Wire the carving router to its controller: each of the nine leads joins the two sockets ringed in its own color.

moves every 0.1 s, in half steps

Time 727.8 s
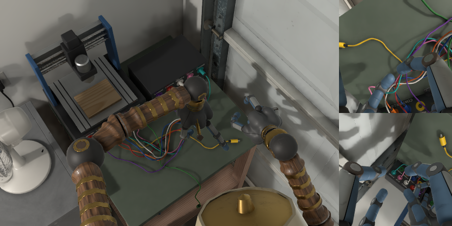C560 R563823434480560577404505472062t500459679i540500679m500541679r460500679e623846314 L514854434500600499440500420014t500517663i645500658m500484663r354500657e433773370

L497524499502498499500t500505500m500494500
L496550500502496499500t500508500m500491500
L496560500e514528498
L497554499500498500500m500496500
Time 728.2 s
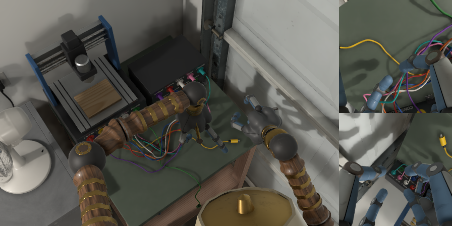C560 R563823434480561577404505472062t500459679i540500679m500541679r460500679e623846314 L514863435500600500442500419028t500524663i645500658m500477663r354500657e434777369

L497546499500498500500
L497540499
L499532498502498499500
L498526496
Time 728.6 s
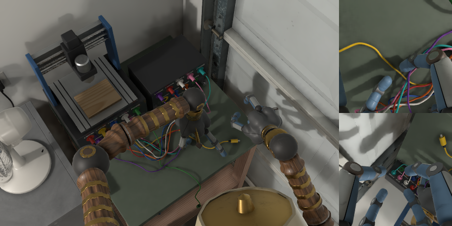C560 R563823434480561577404505472062t500459679i540500679m500541679r460500679e623846314 L513872435500600500443500418030t500525663i645500658m500475663r354500657e435782368

L499514498
hold
L499500498
Lt500498501m500502501
Lt500496501m500504501
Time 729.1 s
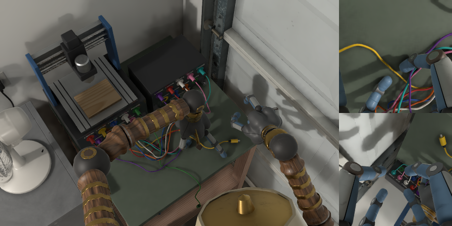C560 R563823434480560577404505472062t500459679i540500679m500541679r460500679e623846314 L513874435500600500443500418029t500524662i645500658m500476662r354500657e436783367

Lt500496500m500504500
Lt500495500m500505500
Lt500495500m500505500
hold
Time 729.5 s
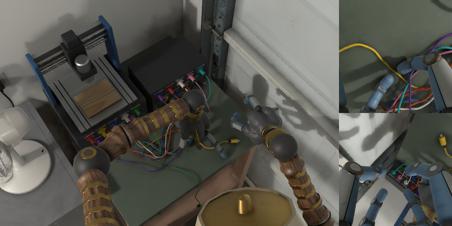C560 R563823434480561577404505472062t500459679i540500679m500541679r460500679e623846314 L513874435501600500443500418016t500518662i645500658m500482662r354500657e435783367

Lt500496501m500504501
Lt500496501m500504501
Lt500496500m500504500
Lt500495500m500505500
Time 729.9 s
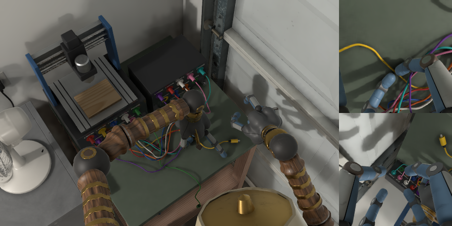C560 R563823434480560577404505472062t500459679i540500679m500541679r460500679e623846314 L513874435501600500443500418006t500512663i645500658m500487663r354500657e435783367

Lt500495500m500505500
Lt500496501m500504501
Lt500496501m500504501
Lt500496500m500505501
